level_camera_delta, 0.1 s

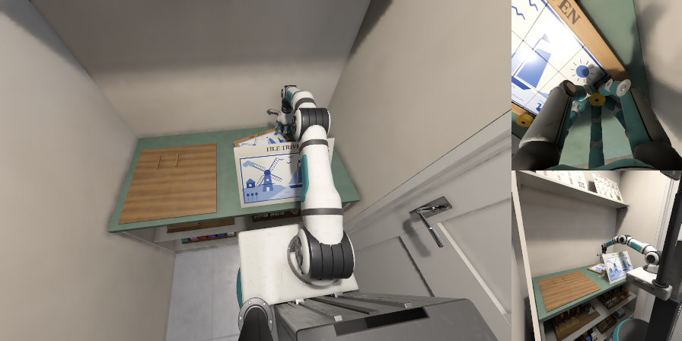R 171 742 794, 1 100 0, 94 -1 34, 20, tips 0 -18 147, 19 -6 146, 10 15 147, -11 14 147, -17 -5 147. Base. Head -8 56. Camera 778, 0 83 56, 100 0 0

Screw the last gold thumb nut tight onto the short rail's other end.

R499499500500508501499t500499500i501500500m501500500r500501500l499500500 B500500500 E500500
